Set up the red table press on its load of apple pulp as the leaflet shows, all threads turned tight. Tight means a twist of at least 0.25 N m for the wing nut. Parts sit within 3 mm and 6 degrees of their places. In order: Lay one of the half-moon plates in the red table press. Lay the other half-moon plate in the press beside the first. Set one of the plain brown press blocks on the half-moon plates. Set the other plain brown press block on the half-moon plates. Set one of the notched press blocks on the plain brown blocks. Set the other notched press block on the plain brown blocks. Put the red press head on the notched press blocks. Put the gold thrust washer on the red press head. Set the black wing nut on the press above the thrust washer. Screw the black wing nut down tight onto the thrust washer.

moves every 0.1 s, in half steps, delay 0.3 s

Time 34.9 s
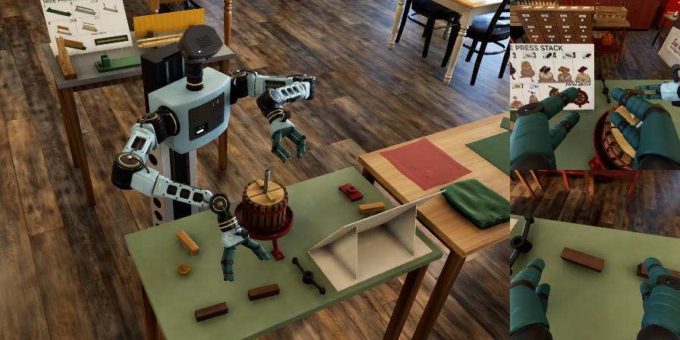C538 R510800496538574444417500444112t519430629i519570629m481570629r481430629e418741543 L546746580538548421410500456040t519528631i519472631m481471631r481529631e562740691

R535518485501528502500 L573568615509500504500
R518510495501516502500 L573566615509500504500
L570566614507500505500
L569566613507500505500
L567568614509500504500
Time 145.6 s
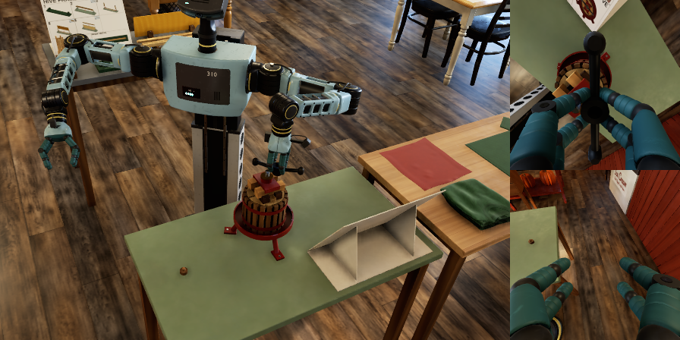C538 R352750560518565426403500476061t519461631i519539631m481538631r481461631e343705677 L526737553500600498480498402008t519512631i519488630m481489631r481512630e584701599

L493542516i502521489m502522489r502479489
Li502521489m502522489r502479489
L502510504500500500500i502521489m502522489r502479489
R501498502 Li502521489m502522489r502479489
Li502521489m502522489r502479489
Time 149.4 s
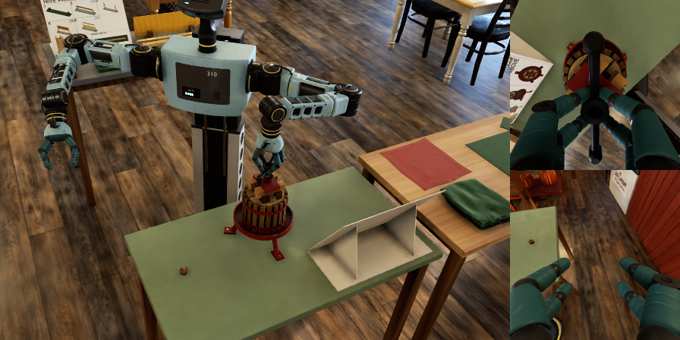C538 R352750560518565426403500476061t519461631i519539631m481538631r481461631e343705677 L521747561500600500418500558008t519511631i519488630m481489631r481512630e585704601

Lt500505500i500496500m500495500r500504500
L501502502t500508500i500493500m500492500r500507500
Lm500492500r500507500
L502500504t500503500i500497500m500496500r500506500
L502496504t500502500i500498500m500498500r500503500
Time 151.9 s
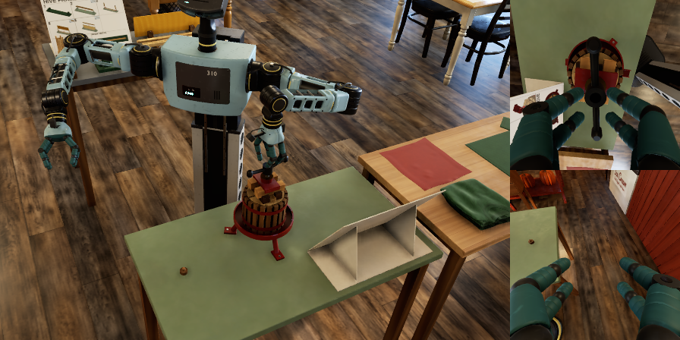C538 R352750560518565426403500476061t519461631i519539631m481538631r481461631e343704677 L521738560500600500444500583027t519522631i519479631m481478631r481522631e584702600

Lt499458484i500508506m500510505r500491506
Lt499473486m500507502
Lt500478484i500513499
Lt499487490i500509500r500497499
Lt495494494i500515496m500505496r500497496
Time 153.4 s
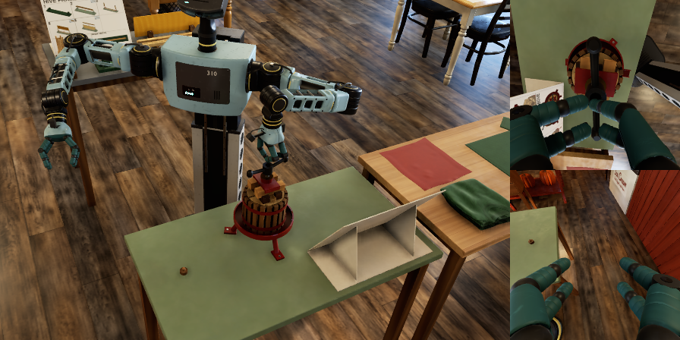C538 R352750560518565426403500476061t519461631i519539631m481538631r481461631e343704677 L521738560500600500444500583000t502501631i519485610m481487608r481512606e584702600

L513524449
L506532458i500501499
L494536473
L477532495498500501500
L453520514e485502474
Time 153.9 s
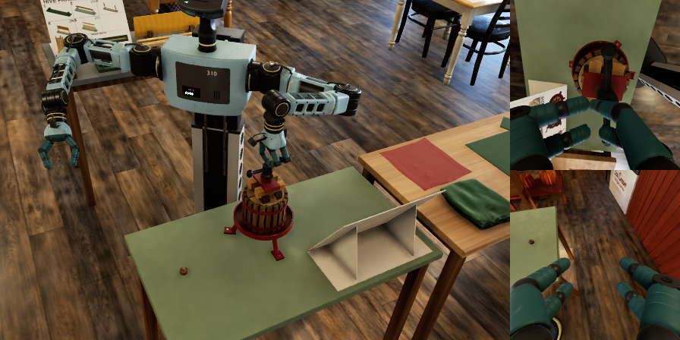C538 R352750560518565426403500476061t519461631i519539631m481538631r481461631e343704677 L523741553500600500444500583000t501500632i519487606m481487606r481512606e583703597

L442512536e485498474
L445504562
L468502582t500499500
L501502593
L538502582t500502501
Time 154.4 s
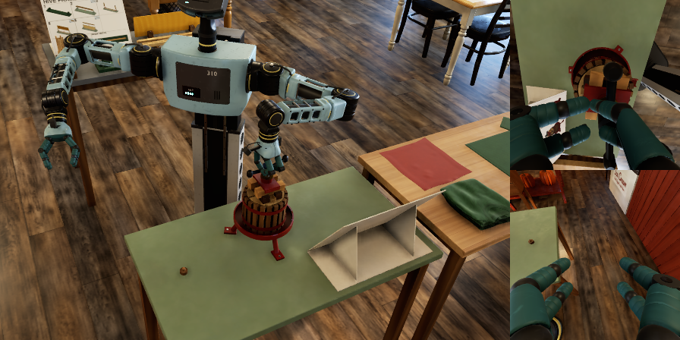C538 R352750560518565426403500476061t519461631i519539631m481538631r481461631e343705677 L516746554500600499444500583000t502498631i519487606m481487606r481512605e581704593

L571502559t499503501
L588502522
L589502483t499503501
L571502447
L541502420
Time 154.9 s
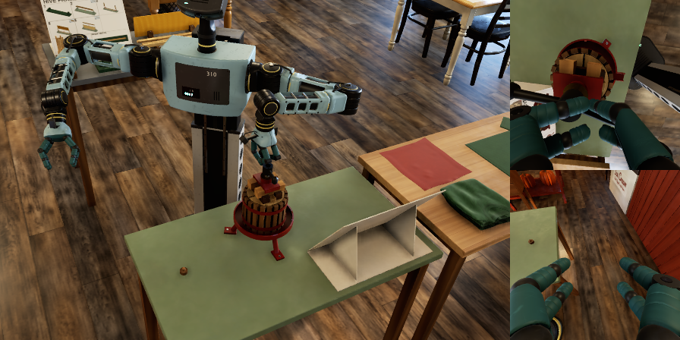C538 R352750560518565426403500476061t519461631i519539631m481538631r481461631e343705677 L518746568499600498444501583000t502498632i519487606m481487606r481512605e586703604

L504500411t500498499
L463500420t500497499
L432500444t500497499
L411500480t500497499
L413500521
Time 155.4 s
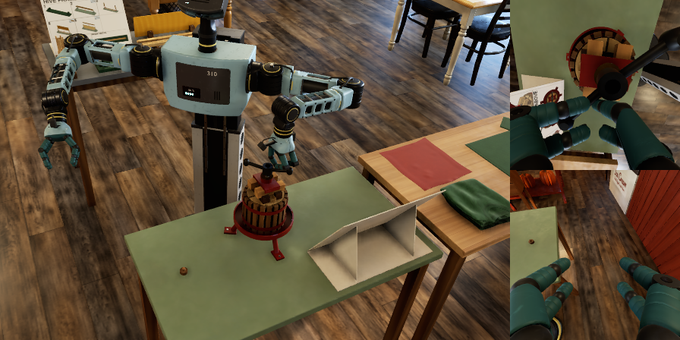C538 R352750560518565426403500476061t519461631i519539631m481538631r481461631e343705677 L530746557499600500444499583000t501502633i519487606m481487606r481512605e587703605

L430500559
L461502583
L499502594t500502501
L537502583
L570502560t499503501
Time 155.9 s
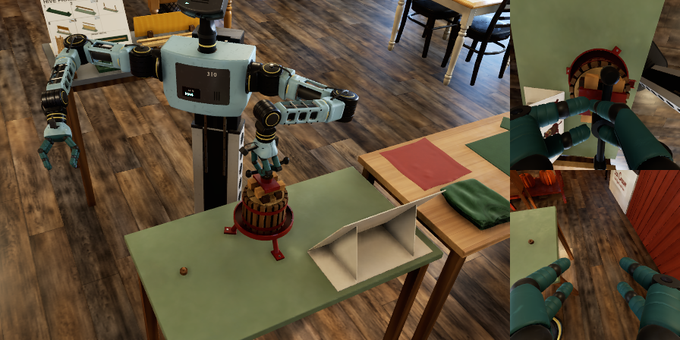C538 R352751560518565426403500476061t519461631i519539631m481538631r481461631e343705677 L514747557500600499444500583000t501497631i519487606m481487606r481512605e581705594

L586502523t499503501
L590502485
L572502449
L543502421t500501500
L504502413t500498499
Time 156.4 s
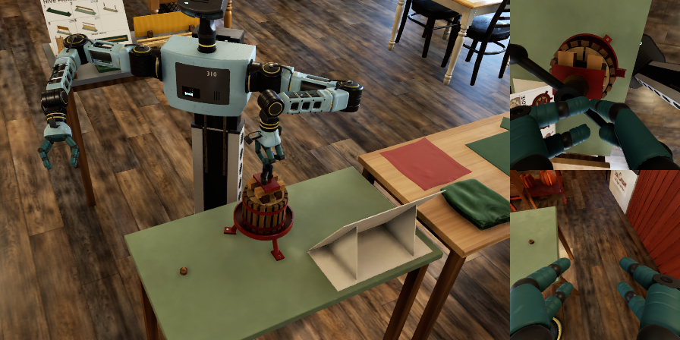C538 R352750561518565426403500476061t519461631i519539631m481538631r481461631e343705677 L523747569499600499444501583000t501501633i519487606m481487606r481512605e589702611

Re498500501 L464502419t500499499e466514414
L432500444t500497499e460514408
L413500479t500497499e459508418
L414500518
L428500556t500499499
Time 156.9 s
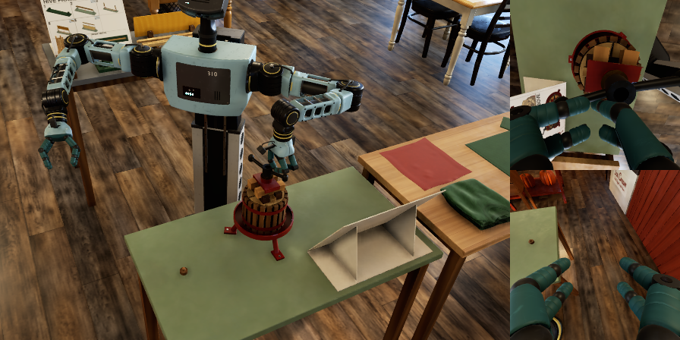C538 R352750560518565426403500476061t519461631i519539631m481538631r481461631e343705677 L528748554499600500444499583000t501502633i519487606m481487606r481512605e585704601

L460500581
L498500592
L537502583
L568502561
L585502526
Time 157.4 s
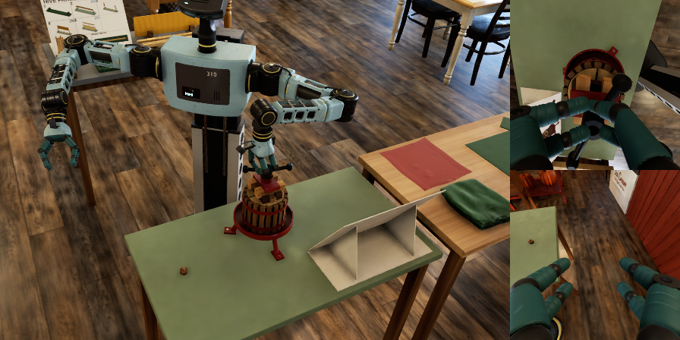C538 R352751560518565426403500476061t519461631i519539631m481538631r481461631e343705677 L513748560500600499444501583000t502496631i519487606m481487606r481512605e582704596

L589502487
L573502450t499501500
L544502423t499500500
L506502412
L466502418
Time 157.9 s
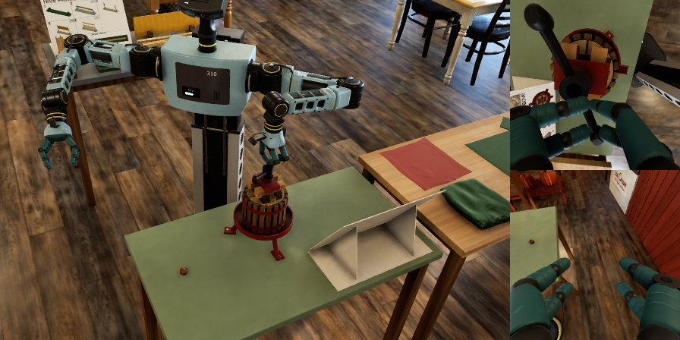C538 R352750561518565426403500476061t519461631i519539631m481538631r481461631e343705677 L527748568499600499444500583000t501500632i519487606m481487606r481512605e589702613

L436500442
L414500477
L413500516t500499500e466506439
L428500556e480498468
L458500581
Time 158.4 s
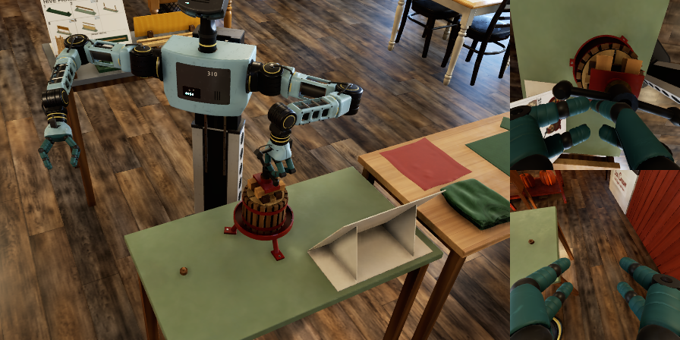C538 R352750560518565426403500476061t519461631i519539631m481538631r481461631e343705677 L524749552499600500444499583000t501500632i519487606m481487606r481512605e583705597

L497502593
L534502586
L569502563
L583502527t499502500
L586502487t499502500
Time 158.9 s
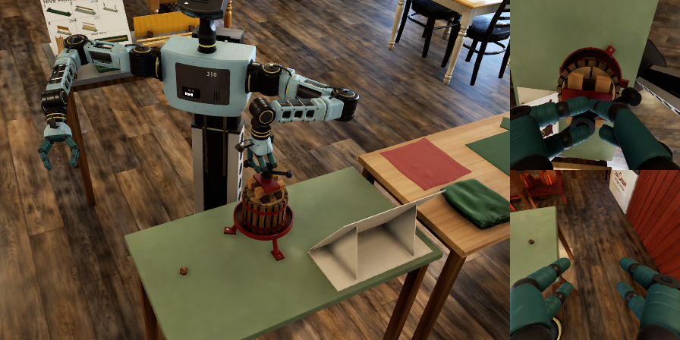C538 R352751560518565426403500476061t519461631i519539631m481538631r481461631e343705677 L514749564499600499444501583000t502498632i519487606m481487606r481512605e584704599

L569502464
L543502467
hold
L507500496t500498499
hold
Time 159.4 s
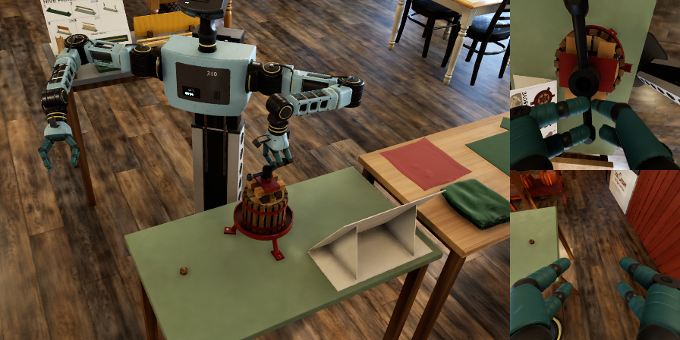C538 R352750561518565426403500476061t519461631i519539631m481538631r481461631e343705677 L528749567499600499444500583000t501502633i519487606m481487606r481512605e589702612

hold
hold
L503500496t500498500
L504500491
L505500488
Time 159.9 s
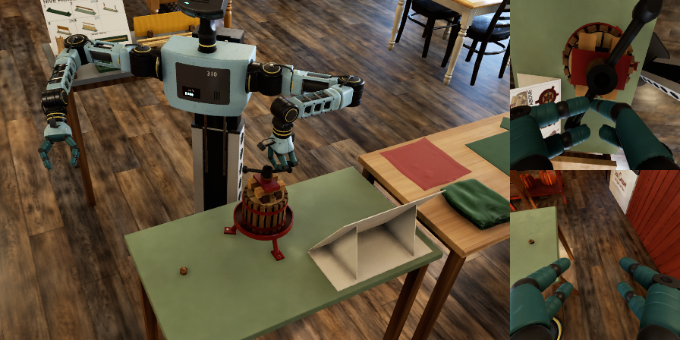C538 R352750560518565426403500476061t519461631i519539631m481538631r481461631e343705677 L530749564499600499444500583000t501500632i519487606m481487606r481512605e590702613

L504500486t500498499
L502500487t500499499
L502498487
L502498487t500498499
L501498486
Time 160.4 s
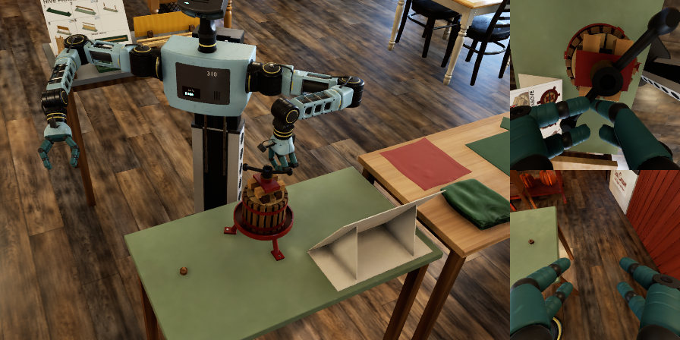C538 R352750560518565426403500476061t519461631i519539631m481538631r481461631e343705677 L531750562499600499444500583000t501500633i519487606m481487606r481512605e589702612

L499500487
L498500485
L498500483
L496500484t500496498
L495500482t500495498
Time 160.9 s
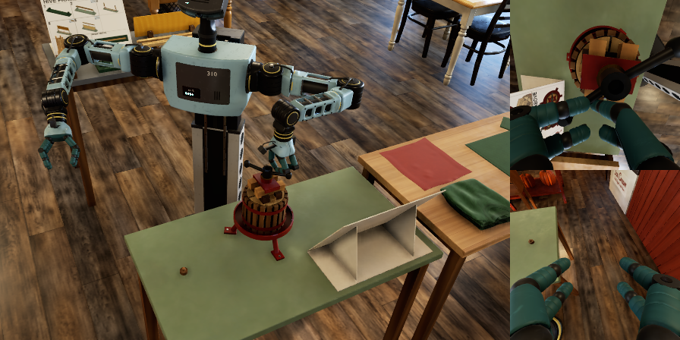C538 R352750560518565426403500476061t519461631i519539631m481538631r481461631e343705677 L531750560499600500444500583000t501501633i519487606m481487606r481512605e588703609

L492500482t500494498
L492500482
L500500500500500500500t500492497
hold
hold
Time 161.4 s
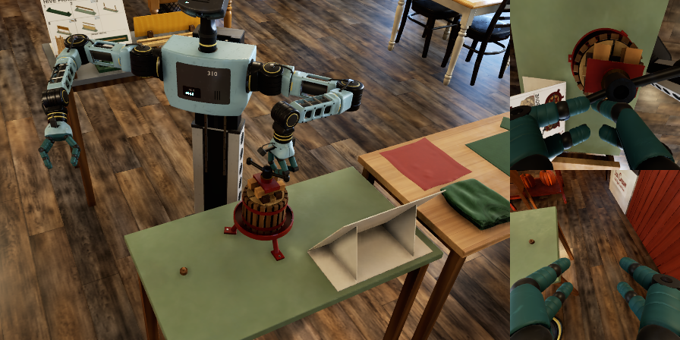C538 R352750561518565426403500476061t519461631i519539631m481538631r481461631e343705677 L530749558499600500444500583000t501503633i519487606m481487606r481512605e588703607

L501500497t501493497
hold
hold
L504468503
L506436506
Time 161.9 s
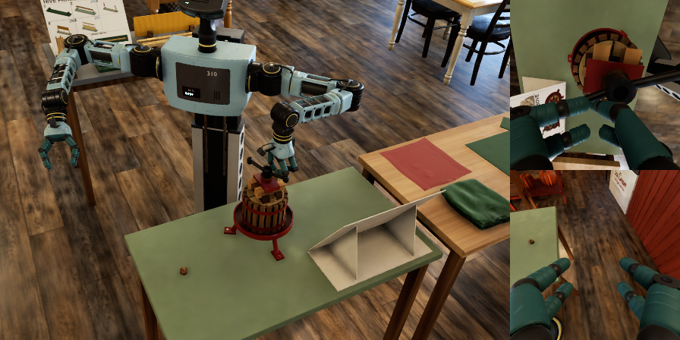C538 R352750561518565426403500476061t519461631i519539631m481538631r481461631e343705677 L530750558499600500444499583000t501499632i519487606m481487606r481512605e588703607

L503410489
L501406465t500502501
L496422431t499505502
L492442406
L490464403t500503501
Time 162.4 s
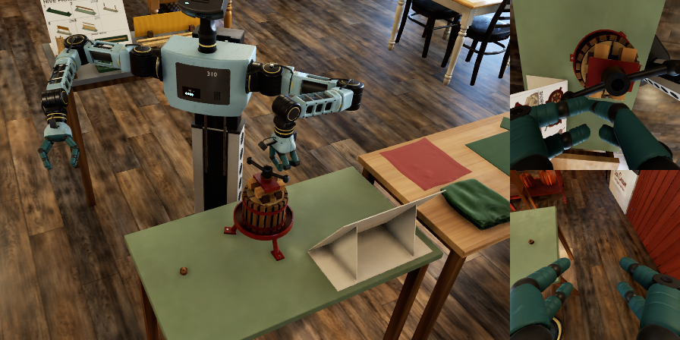C538 R352750560518565426403500476061t519461631i519539631m481538631r481461631e343705677 L531742557499600500444500583000t502494630i519487606m481487606r481512605e588702607

L491476418
L494486448497500499500
hold
L502496495
hold
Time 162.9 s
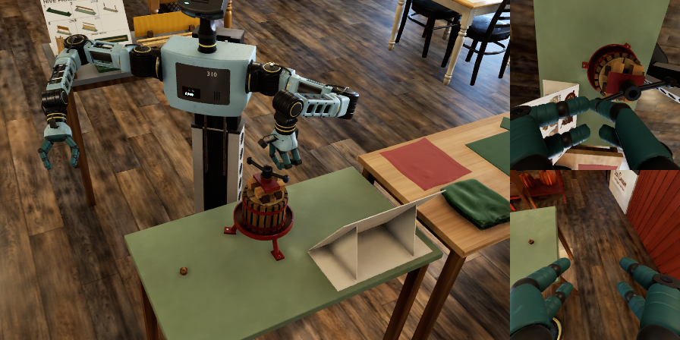C538 R352751560518565426403500476061t519461631i519539631m481538631r481461631e343705677 L529730540499600501444499583000t501499632i519487606m481487606r481512605e579702590

hold
hold
Lt501504502i500499503m500499503r500502503
Lt504518505i500488515m500488515r500512515
Lt508540506i500469525m500469525r500532525
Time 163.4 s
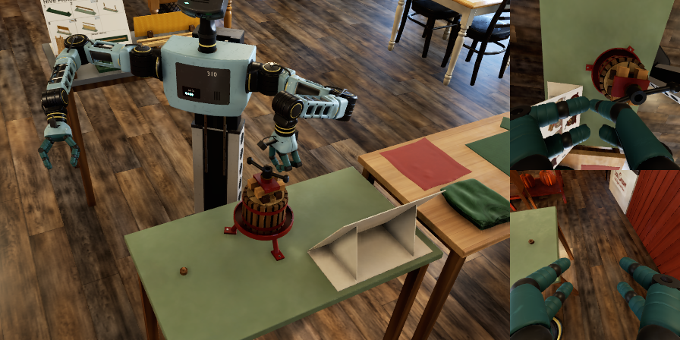C538 R352750560518565426403500476061t519461631i519539631m481538631r481461631e343705677 L529729538499600500444500583000t501499632i519487606m481487606r481512605e578702590

Lt513550501i500457522m500457522r500544522
Lt512545495i500462512m500462512r500538512
hold
Lt504515495i500488499m500488499r500511500
Li500493498m500493498r500507498
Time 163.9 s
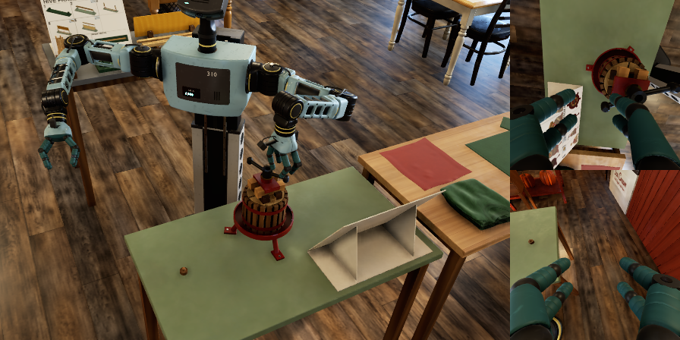C538 R352750560518565426403500476061t519461631i519539631m481538631r481461631e343705677 L529729538499600500444500583075t512545638i519454632m481454632r481547631e578702590

Lr500505499
Lt501501499r500503499
hold
Lm500499500
hold
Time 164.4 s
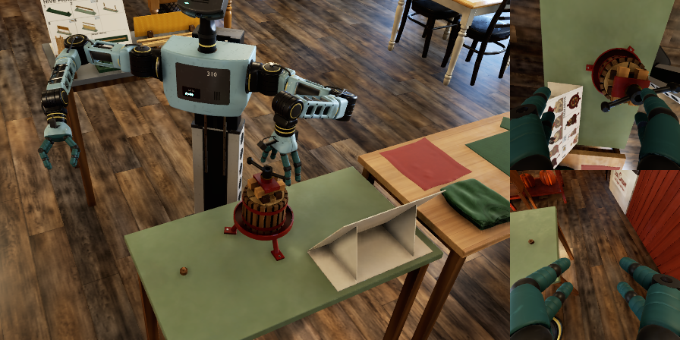C538 R352750560518565426403500476061t519461631i519539631m481538631r481461631e343705677 L529729538499600500444500583112t518566632i519435631m481435631r481566631e578702590

hold
hold
hold
hold
hold
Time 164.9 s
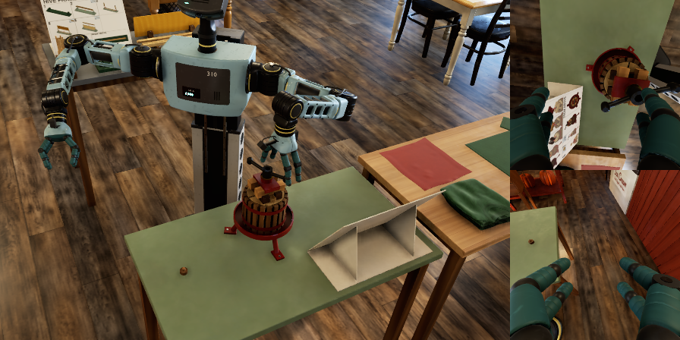C538 R352750560518565426403500476061t519461631i519539631m481538631r481461631e343705677 L529729538499600500444500583112t519566631i519434631m481434631r481566631e578702590

hold
hold
hold
hold
hold
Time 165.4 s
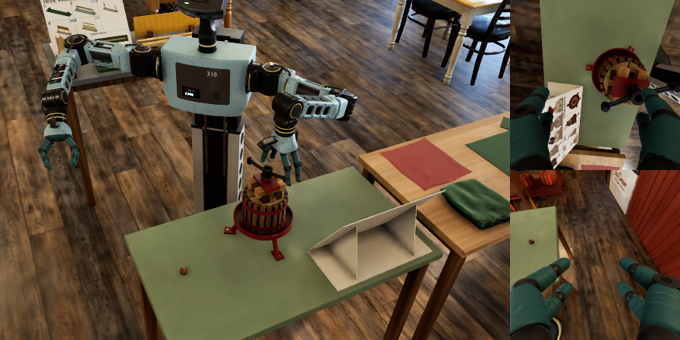C538 R352750560518565426403500476061t519461631i519539631m481538631r481461631e343705677 L529729538499600500444500583112t519566631i519434631m481434631r481566631e578702590

done
